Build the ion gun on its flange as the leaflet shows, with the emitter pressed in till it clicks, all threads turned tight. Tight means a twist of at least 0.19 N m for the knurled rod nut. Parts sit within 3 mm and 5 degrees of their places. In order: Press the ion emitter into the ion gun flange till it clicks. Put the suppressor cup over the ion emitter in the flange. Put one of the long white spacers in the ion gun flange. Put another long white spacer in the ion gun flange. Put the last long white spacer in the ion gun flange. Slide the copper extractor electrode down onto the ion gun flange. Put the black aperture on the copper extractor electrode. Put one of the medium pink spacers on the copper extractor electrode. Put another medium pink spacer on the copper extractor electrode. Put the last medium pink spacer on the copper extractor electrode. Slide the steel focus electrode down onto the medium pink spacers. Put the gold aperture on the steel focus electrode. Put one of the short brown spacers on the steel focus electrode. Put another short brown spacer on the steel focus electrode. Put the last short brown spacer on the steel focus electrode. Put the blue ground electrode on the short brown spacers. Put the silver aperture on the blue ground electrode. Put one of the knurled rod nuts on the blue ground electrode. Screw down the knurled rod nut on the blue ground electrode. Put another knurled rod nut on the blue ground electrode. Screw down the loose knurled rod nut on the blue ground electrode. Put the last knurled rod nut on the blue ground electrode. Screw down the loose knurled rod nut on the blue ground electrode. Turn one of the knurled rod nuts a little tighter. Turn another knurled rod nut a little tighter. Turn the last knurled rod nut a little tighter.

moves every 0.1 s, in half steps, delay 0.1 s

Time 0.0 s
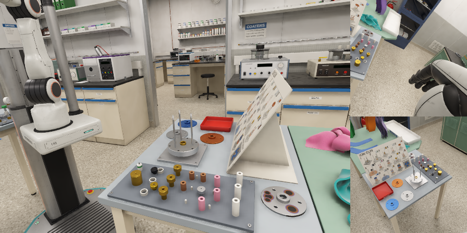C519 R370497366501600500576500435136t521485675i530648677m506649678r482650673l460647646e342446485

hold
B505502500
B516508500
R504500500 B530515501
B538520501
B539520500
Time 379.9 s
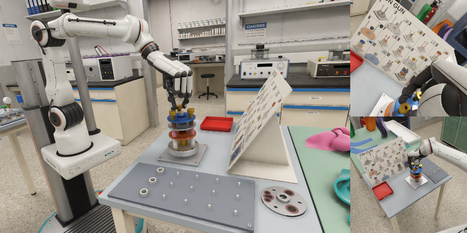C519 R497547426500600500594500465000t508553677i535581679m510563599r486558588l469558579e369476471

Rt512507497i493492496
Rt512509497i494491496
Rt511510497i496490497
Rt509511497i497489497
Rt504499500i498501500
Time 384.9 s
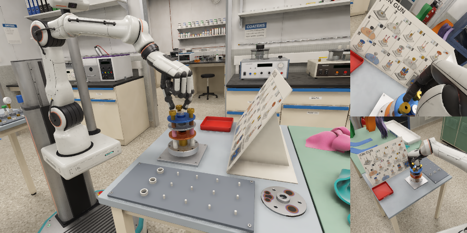C519 R497547426500600500593500465012t514543677i529589679m510563599r486558588l469558579e369476471

Rt497509499i504492498
Rt505510499i497491498
Rt509511499i494489497
Rt510507500i495491498
Ri496492498
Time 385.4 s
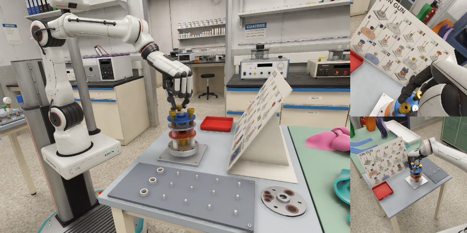C519 R497547426500600500593500465000t506554676i537580678m510563599r486558588l469558579e369476471

Rt510506499i495492497
Rt511506498i494492496
Rt512506497i493492496
Rt512507497i493491496
Rt511509497i494491496
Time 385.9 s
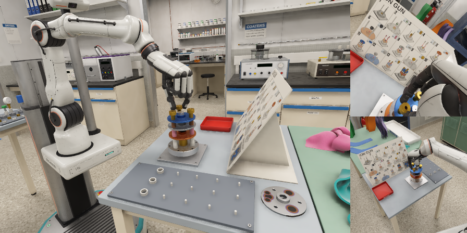C519 R497547426500600500594500465003t512550677i532584679m510563599r486558588l469558579e369476471

Rt510510497i495490496
Ri497489497
Rt503499500i497500500
Rt501496500i499503500
Rt500495500i500504500
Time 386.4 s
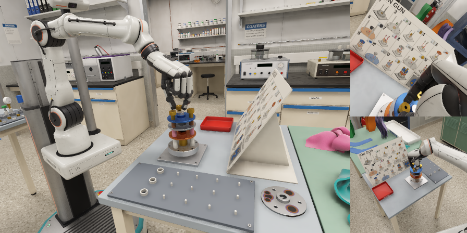C519 R497547426500600500594500465007t521547677i522587679m510563599r486558588l469558579e369476471

Rt497496500i504502500
Rt490500500i510499500
Rt485505500i514495500
Rt485509500i513492500
Rt493509499i507492499
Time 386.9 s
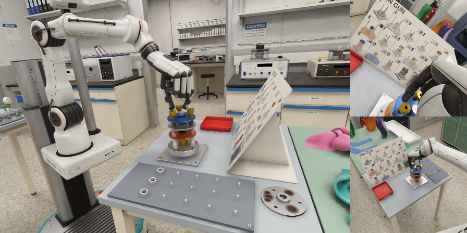C519 R497547426500600500594500465011t511544677i533588679m510563599r486558588l469558579e369476471

Rt502510499i499491498
Rt508511499i494489497
Rt508510499i494490497
Rt509505500i496493498
R498500498t510505499i496493497
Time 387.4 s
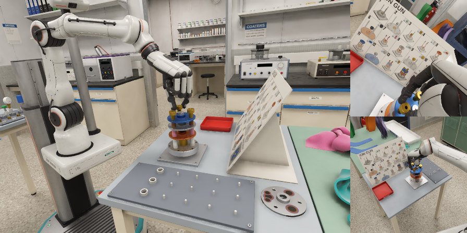C519 R497547426500600500593500465000t506555676i536579678m510563599r486558588l469558579e369476471

Rt511505498i495493497
Rt511505498i494493497
Rt512506498i493493497
Rt512508497i493492496
Rt512509497i494491496
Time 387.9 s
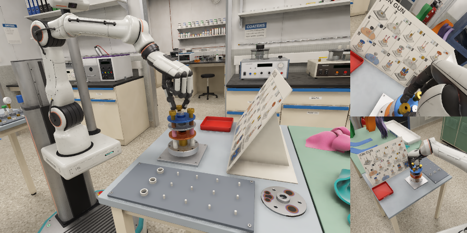C519 R498547426500600500594500465003t512549677i531584679m510563599r486558588l469558579e369476471

Rt511511497i496490497
Ri498489497
Rt502498500i498501500
Rt501495499i500504499
Rt499496499i502503499
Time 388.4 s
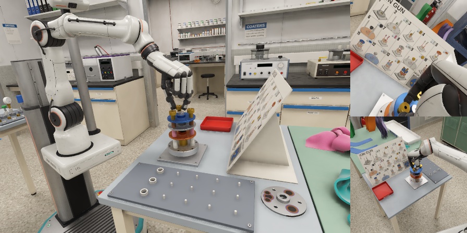C519 R497547425500600500594500465008t521546677i522587679m510563599r486558588l469558579e369476471

Rt493499500i507501500
Rt486504500i512497500
Rt484508500i514493500
Rt490509500i510492500
Rt498509500i502491500
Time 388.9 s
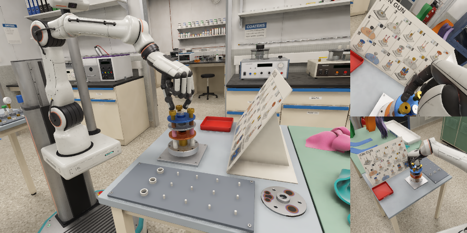C519 R497547426500600500594500465008t507546676i535587678m510563599r486558588l469558579e369476471

Rt506510499i496490498
Rt509511499i494489497
Rt510506499i495492497
hold
Rt511505499i495492497
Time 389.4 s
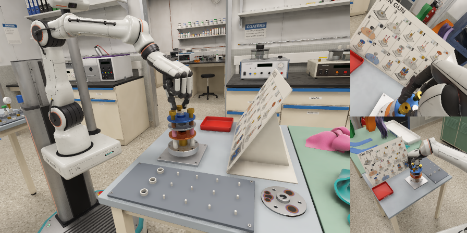C519 R497547426500600500594500465000t506554676i536581679m510563599r486558588l469558579e369476471

Rt510506498i494492496
Rt511507497i493492496
Rt511508497i493491496
Rt511509497i494490496
Rt510510497i496490497
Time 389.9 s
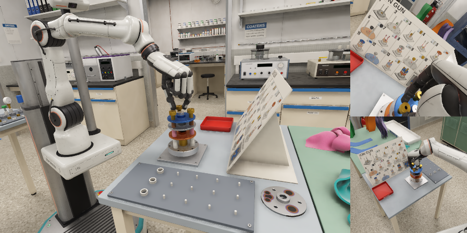C519 R497547426500600500594500465004t514549676i528585679m510563599r486558588l469558579e369476471

Rt509511497i498489497
Rt503498500i498501500
Rt501495500i499504500
hold
Rt495497500i504502500
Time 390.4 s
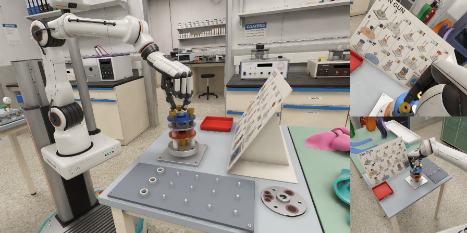C519 R497547426500600500593500465010t521545677i522588679m510563599r486558588l469558579e369476471

Rt489502500i511499500
Rt484506500i515494500
Rt487509500i513492500
Rt495509499i505492499
Rt504510499i498491498
